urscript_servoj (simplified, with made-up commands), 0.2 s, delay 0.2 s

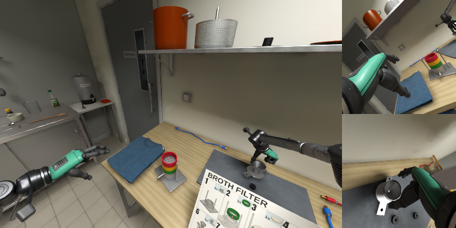R joints 78 54 -111 52 64 -67 107, 494 -596 123, 0 0 -100, -6 -100 0, 91, tips 15 -5 124, 24 98 125, 6 103 125, -10 40 66, -21 40 59. L joints -6 21 22 114 88 -65 -57, 448 249 285, 48 -47 -74, -52 53 -67, 96, tips 15 12 123, 24 -105 124, 6 -106 125, -10 -40 66, -21 -39 60. Torso joints 445. Base. Camera 91 -11 683, 88 -11 -46, -12 -99 0
right: servoj([1.3636, 0.9476, -1.9432, 0.9155, 1.1110, -1.1673, 1.8743])
right: rq_move(14)
right: set_thumb([0.015, -0.005, 0.124])
right: set_index([0.024, 0.098, 0.125])
right: set_middle([0.006, 0.103, 0.125])
right: set_ring([-0.010, 0.040, 0.066])
right: set_little([-0.021, 0.040, 0.059])
left: servoj([-0.1070, 0.3711, 0.3809, 1.9900, 1.5365, -1.1258, -0.9935])
left: rq_move(0)
left: set_thumb([0.015, 0.012, 0.123])
left: set_index([0.024, -0.105, 0.124])
left: set_middle([0.006, -0.106, 0.125])
left: set_ring([-0.010, -0.040, 0.066])
left: set_little([-0.021, -0.039, 0.060])
set_torso([0.445])
set_base([0.000, 0.000, 0.0000])

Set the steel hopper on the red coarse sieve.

right: servoj([1.2966, 0.9065, -1.9284, 0.8454, 1.1210, -1.1087, 1.8839])
right: rq_move(30)
right: set_thumb([0.015, -0.003, 0.124])
right: set_index([0.024, 0.096, 0.125])
right: set_middle([0.006, 0.097, 0.125])
left: set_index([0.023, -0.106, 0.124])
